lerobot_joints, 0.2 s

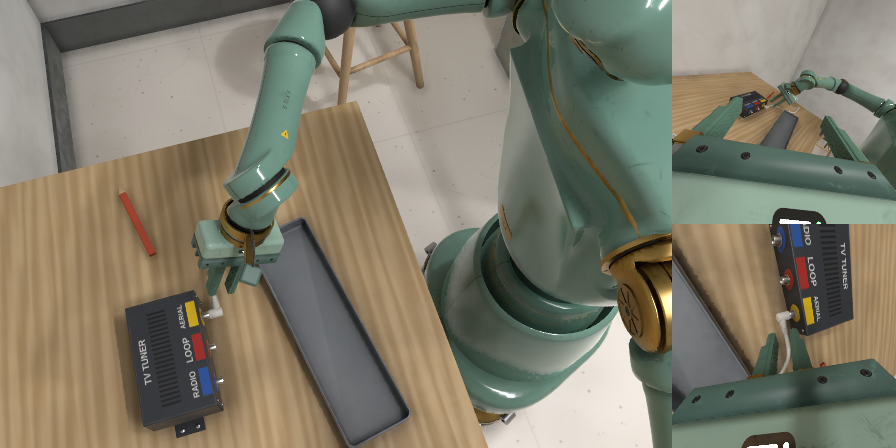R joints 101 8 -91 79 -135 78 -46, 623 65 65, 40 26 -88, 89 12 44, 18. L joints 6 51 58 112 -82 100 -59, 400 414 292, 57 -81 -11, -79 -58 18, 110. Torso joints 205. Camera 505 392 920, -7 -42 -90, -99 15 0
{"right_j1.pos": 100.7, "right_j2.pos": 7.6, "right_j3.pos": -90.9, "right_j4.pos": 79.3, "right_j5.pos": -134.7, "right_j6.pos": 78.3, "right_j7.pos": -46.3, "right_grip.pos": 16, "left_j1.pos": 5.5, "left_j2.pos": 51.1, "left_j3.pos": 58.0, "left_j4.pos": 112.5, "left_j5.pos": -81.9, "left_j6.pos": 100.4, "left_j7.pos": -59.1, "left_grip.pos": 100, "t1.pos": 205.4}

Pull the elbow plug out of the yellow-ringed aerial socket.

{"right_j1.pos": 98.6, "right_j2.pos": 5.8, "right_j3.pos": -91.3, "right_j4.pos": 75.3, "right_j5.pos": -135.1, "right_j6.pos": 75.7, "right_j7.pos": -47.2, "right_grip.pos": 16, "left_j1.pos": 5.5, "left_j2.pos": 51.1, "left_j3.pos": 58.0, "left_j4.pos": 112.5, "left_j5.pos": -81.9, "left_j6.pos": 100.4, "left_j7.pos": -59.1, "left_grip.pos": 100, "t1.pos": 205.4}
